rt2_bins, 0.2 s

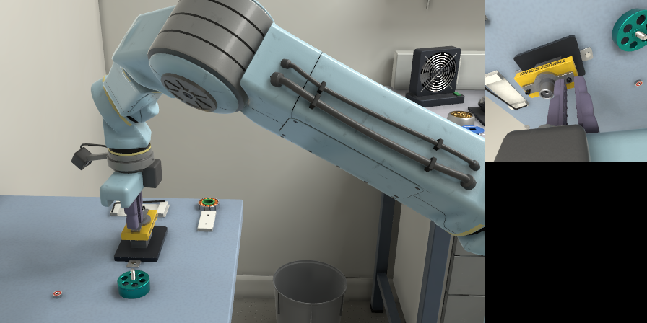R 577 -289 70, 1 0 -100, 11 99 0, 10. Base. Camera 360 487 502, 6 -92 -40, -100 -6 -1

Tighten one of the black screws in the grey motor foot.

0 130 128 129 128 128 220 220 128 128 128
